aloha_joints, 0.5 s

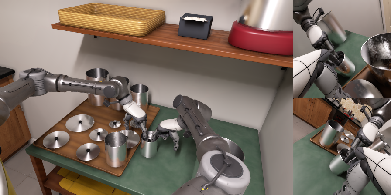R joints 82 21 -72 64 116 -65 -61, 674 86 84, -1 1 -100, -34 94 1, 56, tips 11 2 134, 17 101 135, 7 47 80, -11 43 71. L joints 52 64 -52 108 91 -56 -22, 625 226 85, 0 0 -100, -34 94 0, 56, tips 11 -1 134, 17 -101 135, 7 -47 80, -11 -44 71. Torso joints 748. Base. Camera 153 -344 733, 58 62 -52, 75 -66 5
[0.900, 1.113, -0.915, 1.894, 1.597, -0.976, -0.393, 0.54, 0.011, -0.001, 0.134, 0.017, -0.101, 0.135, 0.007, -0.047, 0.080, -0.011, -0.044, 0.071, 1.424, 0.366, -1.263, 1.109, 2.022, -1.142, -1.057, 0.54, 0.011, 0.002, 0.134, 0.017, 0.101, 0.135, 0.007, 0.047, 0.080, -0.011, 0.043, 0.071, 0.748, 0.000, 0.000, 0.000]

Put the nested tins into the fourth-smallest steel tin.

[0.889, 1.117, -0.917, 1.890, 1.594, -0.971, -0.404, 0.40, 0.010, -0.001, 0.134, 0.018, -0.081, 0.136, 0.007, -0.047, 0.080, -0.011, -0.044, 0.072, 1.429, 0.366, -1.287, 1.098, 2.037, -1.130, -1.072, 0.40, 0.010, 0.001, 0.134, 0.016, 0.079, 0.135, 0.007, 0.047, 0.080, -0.011, 0.043, 0.072, 0.748, 0.000, 0.000, 0.000]
